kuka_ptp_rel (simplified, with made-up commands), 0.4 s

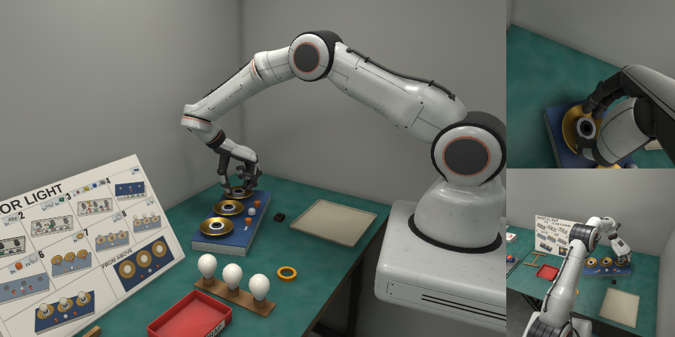R joints 10 59 64 -61 93 102, 677 -243 65, 0 0 -100, -59 -81 0, 44, tips 21 34 176, 34 99 178, 9 100 178, -14 57 87, -31 57 80. Torso joints 576. Base. Camera 151 775 594, 39 -84 -37, -91 -41 -1

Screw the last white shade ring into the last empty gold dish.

PTP_REL {A1 0.74, A2 -13.28, A3 24.90, A4 -6.01, A5 -36.59, A6 -3.77}
GRIP(45.9)
SET_ring({ring_x 0.1, ring_y 0.5, ring_z 3.6})
SET_little({little_x 1.1, little_y -0.5, little_z 1.8})
